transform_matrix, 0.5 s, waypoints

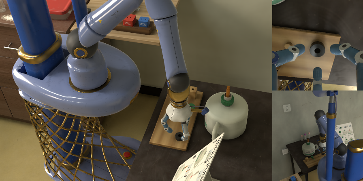R 426 23 57, 1 0 -100, -14 -99 0, 51, tips 0 -34 146, 29 17 146, -30 17 147. Base. Camera 932 -885 1328, -42 56 -71, 85 53 -9
matrix: 0.990 -0.142 0.005 0.426 -0.142 -0.990 -0.005 0.023 0.006 0.004 -1.000 0.057; gripper: 0.051; thumb: 0.000 -0.034 0.146; index: 0.029 0.017 0.146; middle: -0.030 0.017 0.147
base: 0.000 0.000 0.000

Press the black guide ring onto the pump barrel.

matrix: 0.990 -0.141 0.007 0.427 -0.141 -0.990 -0.006 0.025 0.008 0.005 -1.000 0.039; gripper: 0.041; thumb: 0.000 -0.028 0.146; index: 0.026 0.015 0.146; middle: -0.024 0.014 0.146
